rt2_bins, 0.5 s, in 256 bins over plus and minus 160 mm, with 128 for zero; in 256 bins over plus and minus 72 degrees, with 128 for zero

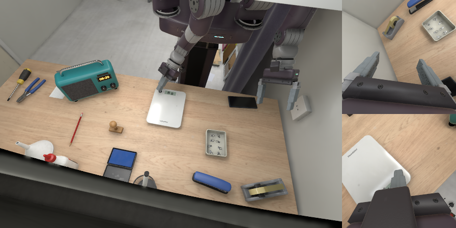R 321 -171 49, 54 -39 -75, -58 -81 0, 0. L 448 294 228, 65 14 -75, -51 -65 -56, 94. Camera 852 -29 711, -50 -7 -86, -19 98 3

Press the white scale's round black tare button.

0 131 128 122 128 129 129 255 128 128 128 128 128 128 0
